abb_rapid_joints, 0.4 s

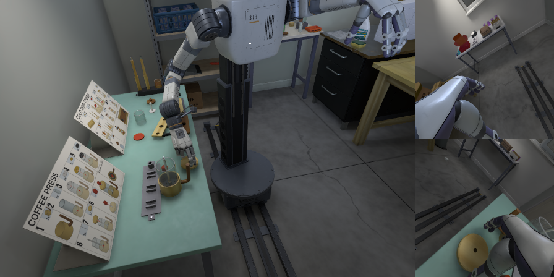R joints -45 15 37 119 52 -52 -29, 249 -441 57, 2 0 -100, 100 0 2, 93, tips 15 -7 124, 23 101 125, 6 101 126, -10 40 66, -22 39 59. L joints 105 12 -74 80 66 -97 63, 610 -13 544, 0 0 -100, -100 0 0, 96, tips 15 12 123, 21 -106 124, 4 -106 125, -13 -107 122, -28 -104 102. Torso joints 779. Base. Camera 1015 -647 776, -72 29 -63, 43 90 -8
T_ROB_R: MoveAbsJ [-45.0,14.8,36.9,119.1,52.4,-51.8,-29.2], vmax, fine, tool0;
T_ROB_R: g_MoveTo 93.3;
T_ROB_R: Set_thumb [14.8,-7.2,124.4];
T_ROB_R: Set_index [23.4,101.1,125.3];
T_ROB_R: Set_middle [6.4,101.0,125.5];
T_ROB_R: Set_ring [-9.7,39.9,66.0];
T_ROB_R: Set_little [-21.5,38.9,59.1];
T_ROB_L: MoveAbsJ [104.6,12.2,-73.6,79.7,66.3,-96.6,63.0], vmax, fine, tool0;
T_ROB_L: g_MoveTo 96.0;
T_ROB_L: Set_thumb [15.1,12.0,123.1];
T_ROB_L: Set_index [21.1,-105.7,124.2];
T_ROB_L: Set_middle [4.0,-106.2,125.3];
T_ROB_L: Set_ring [-12.5,-106.9,121.6];
T_ROB_L: Set_little [-28.1,-104.4,102.2];
Set_torso [778.9];
Set_base [0.0,0.0,0.0];

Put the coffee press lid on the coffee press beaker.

T_ROB_R: MoveAbsJ [-44.6,14.6,36.2,118.0,52.1,-50.8,-29.9], vmax, fine, tool0;
T_ROB_R: g_MoveTo 93.2;
T_ROB_R: Set_thumb [14.8,-7.1,124.4];
T_ROB_R: Set_index [23.3,101.1,125.3];
T_ROB_R: Set_middle [6.4,101.2,125.5];
T_ROB_R: Set_ring [-9.7,39.9,66.1];
T_ROB_R: Set_little [-21.3,38.9,59.1];
Set_base [-0.2,0.0,0.0];
